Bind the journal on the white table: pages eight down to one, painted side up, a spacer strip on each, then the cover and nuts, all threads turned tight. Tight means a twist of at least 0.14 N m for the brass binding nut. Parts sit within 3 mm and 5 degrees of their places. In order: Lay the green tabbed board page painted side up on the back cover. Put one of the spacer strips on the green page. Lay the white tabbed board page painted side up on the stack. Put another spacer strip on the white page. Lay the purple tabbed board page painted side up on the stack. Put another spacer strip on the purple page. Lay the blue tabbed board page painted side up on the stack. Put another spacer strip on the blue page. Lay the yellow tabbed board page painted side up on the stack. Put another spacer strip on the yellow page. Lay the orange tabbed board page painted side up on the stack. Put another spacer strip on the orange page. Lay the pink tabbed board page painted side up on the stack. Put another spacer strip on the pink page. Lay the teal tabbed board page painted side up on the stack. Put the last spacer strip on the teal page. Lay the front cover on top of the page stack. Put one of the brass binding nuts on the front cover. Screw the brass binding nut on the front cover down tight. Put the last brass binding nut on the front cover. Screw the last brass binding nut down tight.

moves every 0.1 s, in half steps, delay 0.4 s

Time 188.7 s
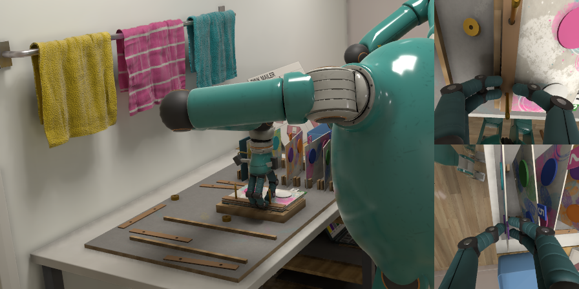C515 R591626716493600505415491552003t500490646i512510646m488510646e660532727 L521652653500600500552500585015t500518630i512486631m488486631e476574597

Rt500519489i500487493m500486493
Rt500525485i500481490m500481490
hold
R498494499m500481490 L500498500
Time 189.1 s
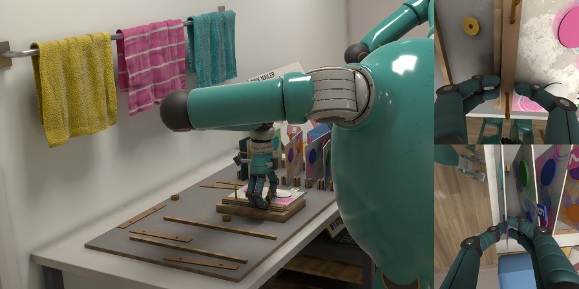C515 R591626716493600505415491552000t500492646i512508647m488508647e660532727 L521652653499600500552500585025t500522630i512480631m488480631e476574597

R498486499 L500492500
R500468500 L500482500
R502446501 L500470500
R500422500 L499458502501500502500
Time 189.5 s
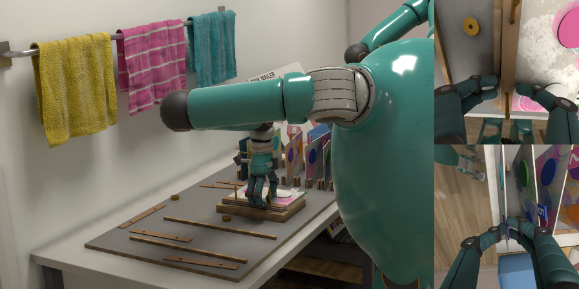C515 R591626716493600505415491552000t500494645i512507646m488507646e660532727 L521652653499600500552500585027t500523630i512479631m488479631e476574597

R499404502e529474479 L497450503504500507500
R498392501498502501500e525472476 L495446505510500515500
R494392498496506501500 L492440508516500525500
R485408494489514503500 L489442511519500530500
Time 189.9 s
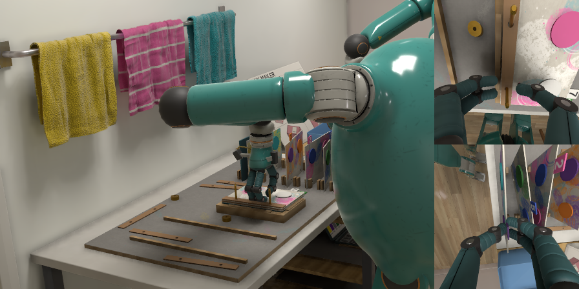C515 R591617716493600505415491552000t500494645i512507646m488507646e663530725 L521647653499600501552500585027t500523630i512479631m488479631e475572596

R472434488481524507500 L489450511518502532500
R459458482472538511500 L490458512517502528500
R448482477462550510500 L493472509511500520500
R441498473454556508500e473494509 L496486505505500512500
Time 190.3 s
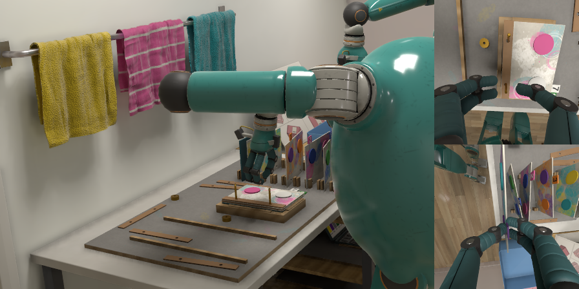C515 R590592715491600502418492557000t500494645i512507646m488507646e669524719 L519633655482598512553499585027t500523630i512479631m488479631e476562597

R440504471452556507500 L498494501
R438512470451556503500
R438528470446556499500
R437546472443552494500
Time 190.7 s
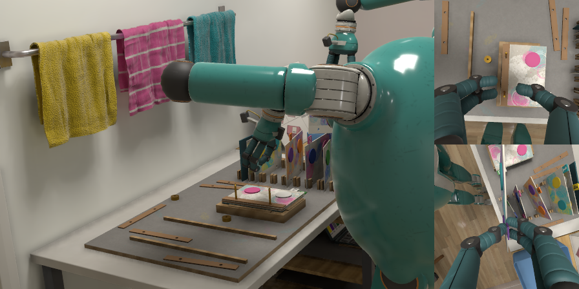C515 R581587711483597483438503579000t500494645i512507646m488507646e666523720 L517627657468593520553500585027t500523630i512479631m488479631e477559600

R439564473444550493500e451532528
R440578471443548488500e443542532 Le497496503
R442586471442544486500e440562535
R442582469444538484500e441574533 L499496502502500501500
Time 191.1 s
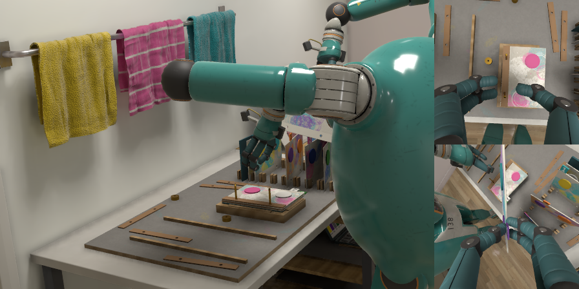C515 R565592703469584455479541589000t500494645i512507646m488507646e656527725 L517626657467592520553500585027t500523630i512479631m488479631e478558601

R445578466449532483500e442580529
R452568464458524486500e447574520
R459554461471516492500e455558512
R465536461486508498500
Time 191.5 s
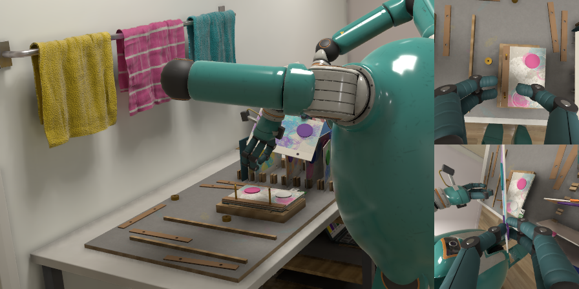C515 R553607697460566437509571569000t500494645i512507646m488507646e646534730 L517626657467592520553500585027t500523630i512479631m488479631e477558601

R475530464494502498500
R483516472
R489510480
R495506488
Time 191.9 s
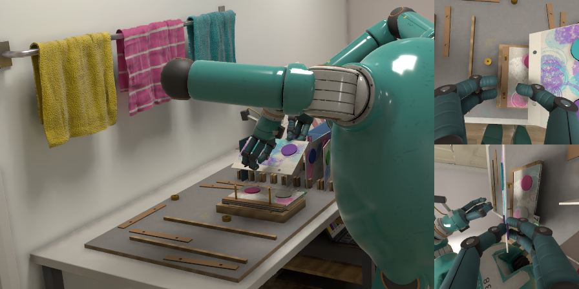C515 R543620689455551427525586545000t500494645i512507646m488507646e634549735 L517626658467592521553500585027t500523630i512479631m488479631e477557601

hold
hold
hold
hold
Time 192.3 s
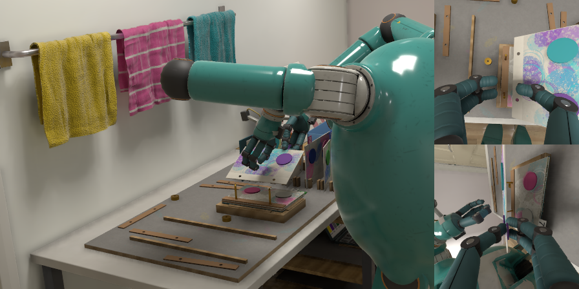C515 R539623683455551427526586544000t500494645i512507646m488507646e629553735 L517626657467592521553500585027t500523630i512479631m488479631e477558601

hold
R496500493499502502500t500522487i500481490
R492500485
R491504479499500502500
R489506478499500504500
R491508481
R493508490
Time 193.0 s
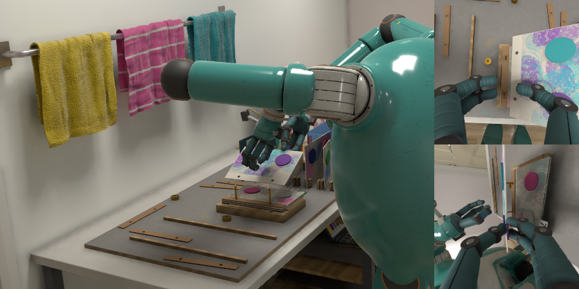C515 R538624681454550427525586544000t500494645i512507646m488507646e628554735 L517626657467592521553500585027t500523630i512479631m488479631e477558601

R497508495
R500510500
R500510500
R500512500
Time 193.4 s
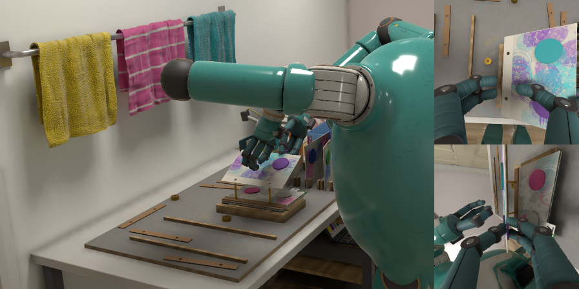C515 R537625678453549427524587543000t500494645i512507646m488507646e627556735 L517626657467592521553500585027t500523630i512479631m488479631e477558601

R500514500
R500514500
R500512500
R500508500
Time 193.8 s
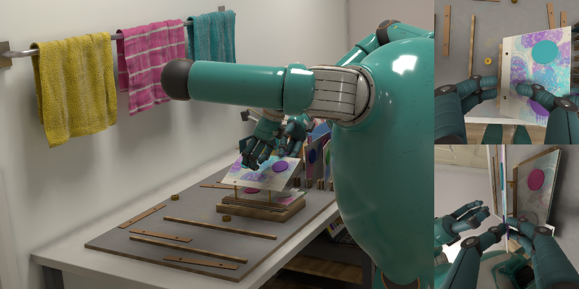C515 R536627677453549427524587543000t500494645i512507646m488507646e626558735 L517626657467592521553500585027t500523630i512479631m488479631e477558601

hold
hold
hold
R500504500510500494500t500512495i500490496m500490496
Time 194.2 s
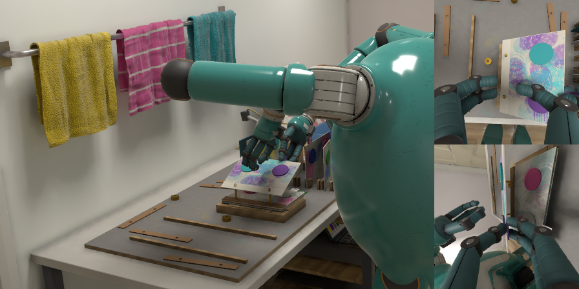C515 R536630677453549427524587543000t500494645i512507646m488507646e625560735 L517626657467592521553500585027t500523630i512479631m488479631e477558601

R500510500520500487500t500501500i500499500m500499500
R500518500531498480500t500498500i500501500m500501500
R501528498539498473500t500497499i500502499m500503499e417400454
R501534498543500473500t500497499i500503499m500503499
R500540500541500474500t500491500i500508500m500508500
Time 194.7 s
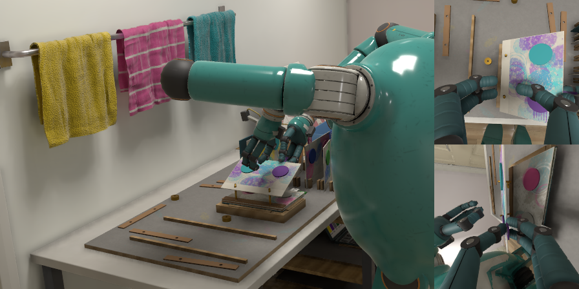C515 R536630677454552428525585545000t500494645i512507646m488507646e624559735 L517626658467592521553500585027t500523630i512479631m488479631e477558601

R501540502533500480500t500483500i500516500m500514500
R503536505523500486500t500486500i500513500
R503526505515500492500t500492500i500508500m500508500
R503516505510500494500i500501500
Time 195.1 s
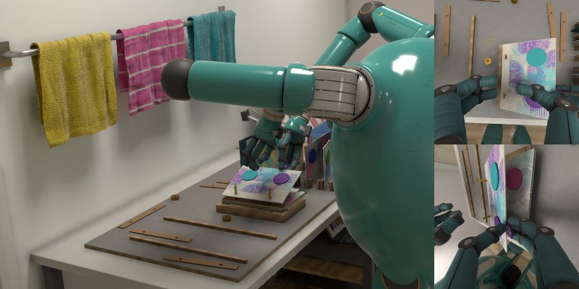C515 R537637678465576445538565566003t500490645i512510646m488510646e609540726 L517626657467592521553500585027t500523630i512479631m488479631e477558601

R505508505
R505500505i500499500
R506498508
R506496510
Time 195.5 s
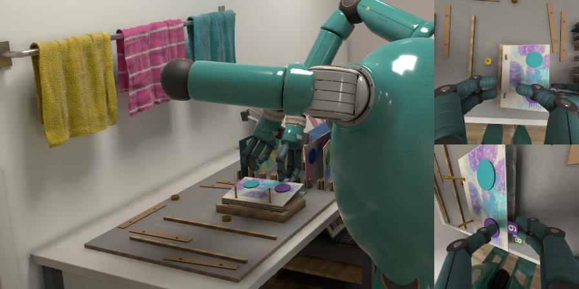C515 R538645679475589461545546577031t500476645i512524646m488523646e594533714 L517626657467592521553500585027t500523630i512479631m488479631e477558601

R504480507
R501456502502498501500
R501428498511488499500
R499408498519480499500
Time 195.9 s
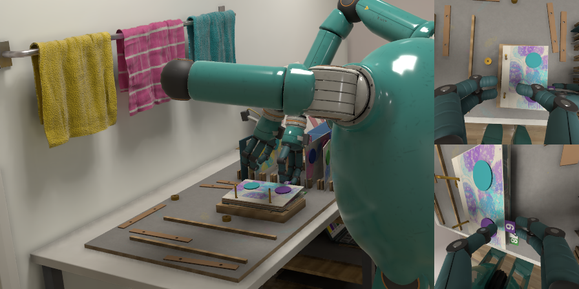C515 R539645681475589462545545577031t500476645i512523647m488523646e595533715 L517626657467592521553500585027t500523630i512479631m488479631e477558601

R497402497521474498500
R499414496522474496500e508424434
R499438498518480497500
R498460499511488497500
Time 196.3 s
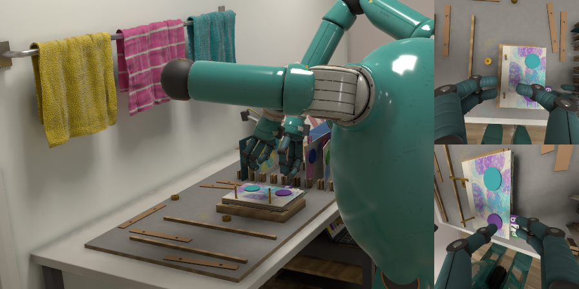C515 R539637682477590464543542580031t500476645i512523647m488523646e598525712 L517626658467592521553500585027t500523630i512479631m488479631e477558601

R499484502
R500496500500498500500
R500500500
hold
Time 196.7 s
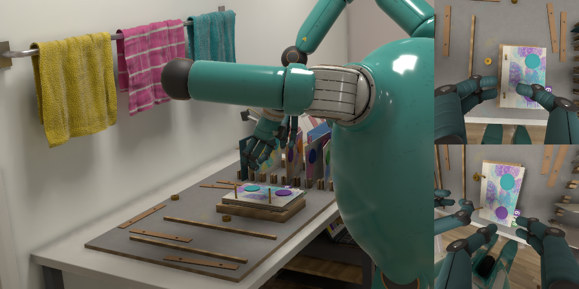C515 R539618681483596476528528592031t500476645i512523647m488523646e600508699 L517626657467592521553500585027t500523630i512479631m488479631e477557601

B500501499
B504505491
B509512479
B513519468
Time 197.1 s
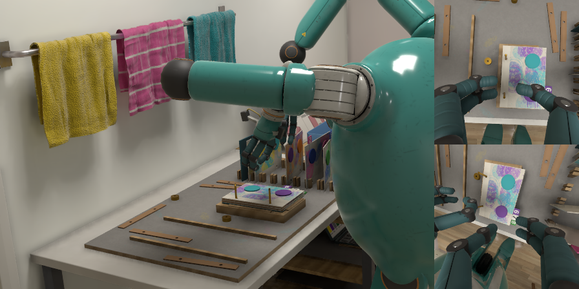C515 R539616682485596477526527593031t500476645i512523647m488523646e600507698 L517626658467592521553500585027t500523630i512479631m488479631e477558601

B514520467
B511515476
hold
hold
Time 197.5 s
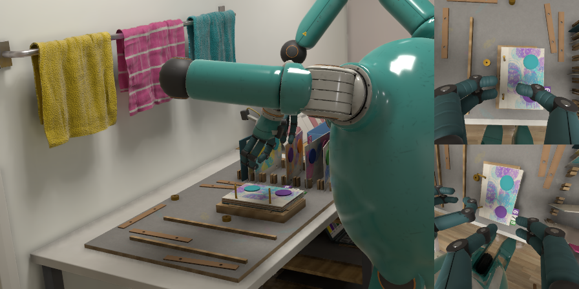C515 R539616684483596477530527592031t500476645i512523647m488523646e600507697 L516626660468592522557500582027t500523630i512479631m488479631e472557607

hold
hold
hold
hold
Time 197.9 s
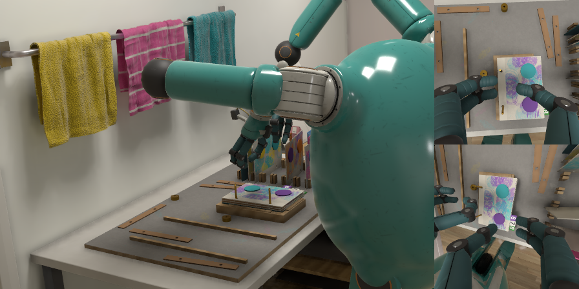C515 R535616686483596478535527590031t500476645i512523647m488523646e599507697 L511626665470592524561500579027t500523630i512479631m488479631e466557612

hold
hold
hold
hold
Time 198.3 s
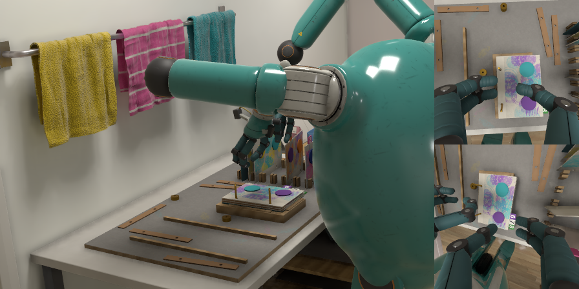C515 R536616686483596478535527590031t500476645i512523647m488523646e599507697 L512626664469592524561500579027t500523630i512479631m488479631e467558612

R509496507504490501500t500505500i500494500m500494500 L485504500501492496500
R521492514507476504500t500506500i500495500m500496500 L468510502503480490500
R539486525515456506500t500506499i500495499m500495499e545494523 L443520503506462485500
R553482534521438508500t500502500i500497500m500497500e568502540 L418528504508448479500
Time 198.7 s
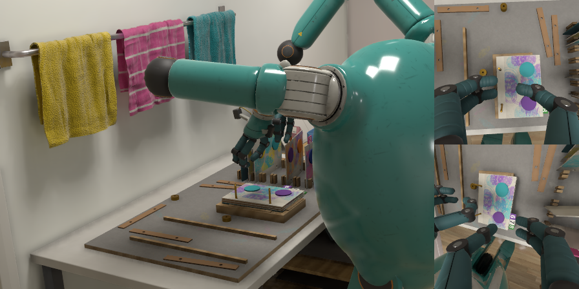C515 R536616686482596478535527590031t500476645i512523647m488523646e599507697 L512626664469592524561500579027t500523630i512479631m488479631e467557612

R563478541524426509500t500504500i500495500m500496500e590516556 L401534505507438475500
R566478546525422507500t500503501e597520554 L393534505507432475500
R569492549524420505500t500504500i500496500m500496500e587534552 L393538503505430474500
R568498548524418503500t500504499i500497499m500497499e582530540 L391534505503428476500
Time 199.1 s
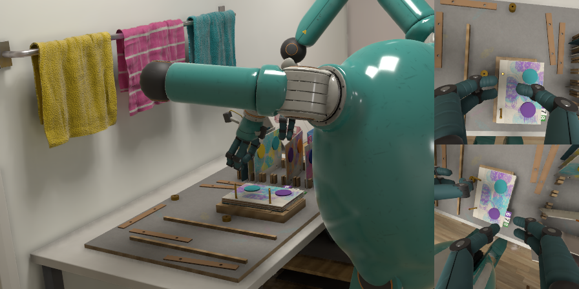C515 R541615689484597481518522596022t500481645i512519646m488519646e604506699 L505628665472593522548494587027t500523630i512479631m488479631e464559606

R568508546525420501500t500513494i500490496m500489496 L390536507500430479500
R567514544523422498500t500503499i500498499m500498499e568532525 L392534507499430481500
R560518540519428497500t500508497i500494498m500494498e560534523 L391536505499428483500
R548514534516440496500t500494503i500505502m500505502e551532518 L395534506496430484500
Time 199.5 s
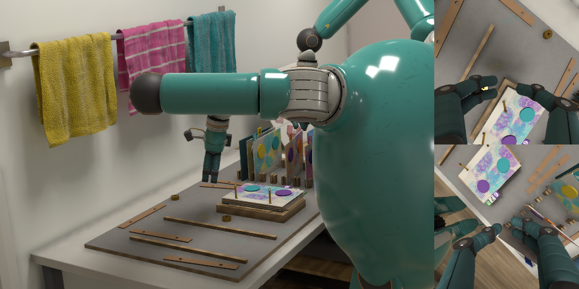C515 R555611699487599490461504592014t500484645i512514646m488515646e624511710 L483636665482597514499485599027t500523630i512479631m488479631e460563592

R535510524511458497500t500501500i500499500m500499500e541532516 L405532505495438488500
R521504514507474498500t500494503i500504502m500503502 L420522504496448493500
R511504505 L445514503497464495500
L467514499497478497500
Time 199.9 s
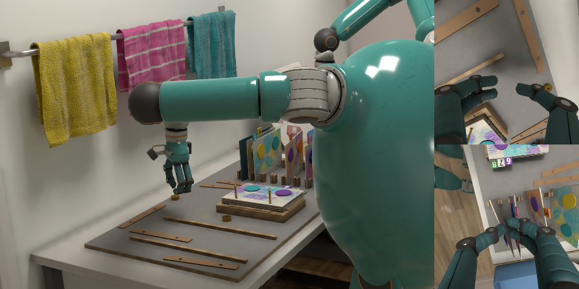C515 R569613708490599499417492556001t500491643i512509644m488510644e639517716 L460644666492600506447491584027t500523630i512479631m488479631e460568590

R498500499m500501501 L484506500
hold
hold
hold
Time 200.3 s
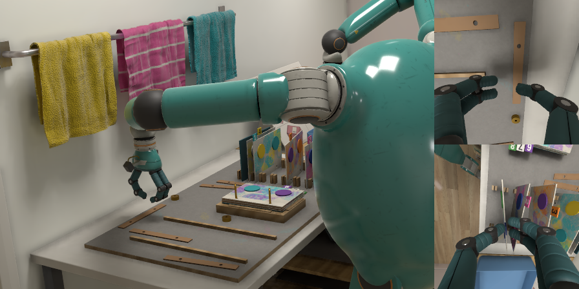C515 R574615712492600503407491535006t500488645i512511646m488511646e645522718 L443649667500600501418499558027t500523630i512479631m488479631e461573596

hold
L495508503
L490518506
L485536510
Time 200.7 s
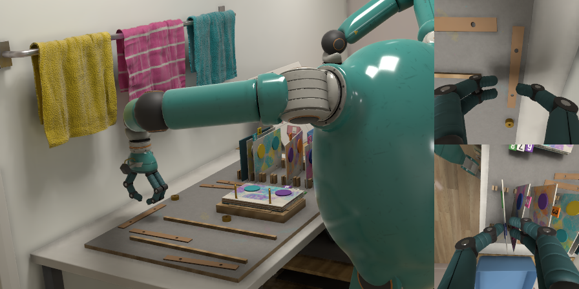C515 R574615712492600503407491536009t500487645i512512646m488513647e645522718 L441650667500600500416500554027t500523630i512479631m488479631e462574597

L482546512
L490544507
L495530503
L498518499
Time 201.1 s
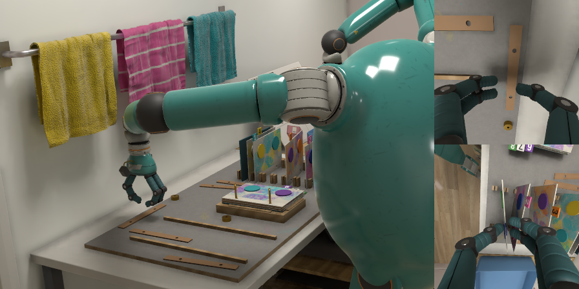C515 R574615712492600503407491536009t500487645i512512646m488513647e645522718 L440653668500600500416500554027t500523630i512479631m488479631e462575598

L500510500
hold
hold
Lt500493500i500505500m500505500
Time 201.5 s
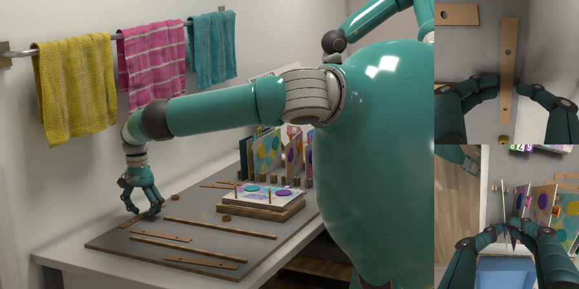C515 R574615712492600503407491536009t500487645i512512646m488513647e645522718 L438661669500600500416500554027t500523630i512479631m488479631e464580602

hold
Li500505500m500505500
Lt500497500i500505500m500505500
Lt500498500i500505500m500505500
Lt500502500i500501500m500501500
